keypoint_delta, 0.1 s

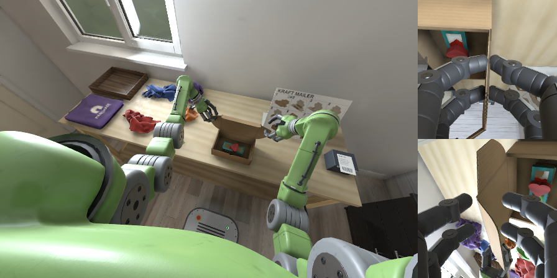R 298 530 399, -14 81 57, -41 48 -78, 29, tips 18 -22 146, 18 23 146, -18 22 146, -18 -23 146. L 30 639 555, 59 79 -18, 29 0 96, 0, tips 19 7 142, 18 -5 142, -18 -6 143, -18 6 143. Base. Head 17 57. Camera 1618, 0 84 54, 100 0 0

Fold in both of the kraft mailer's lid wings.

R563511539448520462452497460i500500500m500500500r500500500 L500500501500500499500500499t500478487i500532475m500533475r500468477 B500500500
